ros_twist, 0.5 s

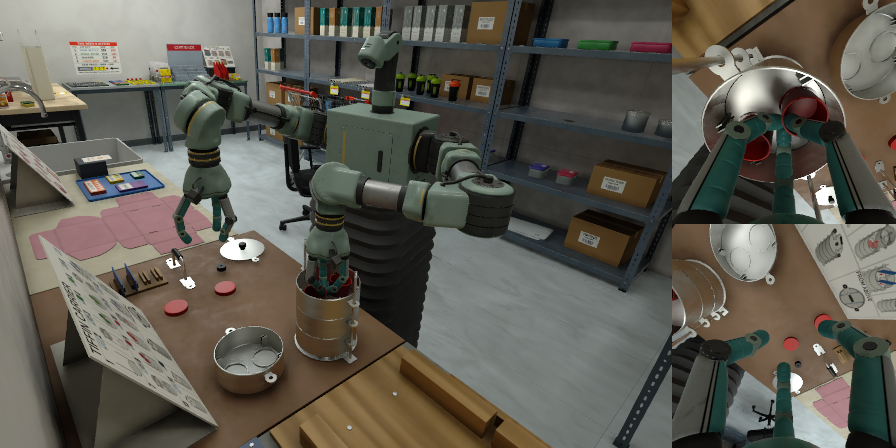R 571 -83 1110, 0 0 -100, 13 -99 0, 58, tips 0 -28 148, 44 26 148, -28 16 149. L 455 130 995, 5 -1 -100, 97 -24 5, 1, tips 0 9 146, 7 -4 145, -7 -4 146. Base. Camera 1037 555 1499, -74 -51 -43, -58 81 4

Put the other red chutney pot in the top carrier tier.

right_twist: {linear: {x: 0.000, y: 0.000, z: 0.000}, angular: {x: 0.00, y: 0.00, z: 0.00}}
right_gripper: {position: 0.056}
right_thumb: {thumb_x: 0.000, thumb_y: 0.009, thumb_z: -0.002}
right_index: {index_x: 0.017, index_y: 0.011, index_z: -0.001}
right_middle: {middle_x: 0.013, middle_y: -0.007, middle_z: -0.003}
left_twist: {linear: {x: 0.000, y: 0.000, z: 0.000}, angular: {x: 0.00, y: 0.00, z: 0.00}}
left_gripper: {position: 0.000}
left_thumb: {thumb_x: 0.000, thumb_y: 0.000, thumb_z: 0.000}
left_index: {index_x: 0.000, index_y: 0.000, index_z: 0.000}
left_middle: {middle_x: 0.000, middle_y: 0.000, middle_z: 0.000}
cmd_vel: {linear: {x: 0.000, y: 0.000}, angular: {z: 0.000}}
